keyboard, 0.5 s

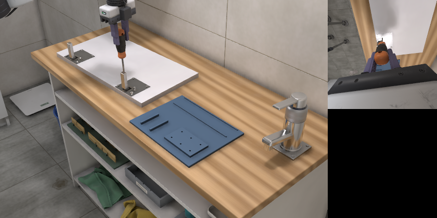R -160 580 1242, 1 100 0, 66 0 75, 31. Camera 778, -2 57 82, 100 4 0

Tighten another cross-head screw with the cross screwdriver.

> a4 e62 x9
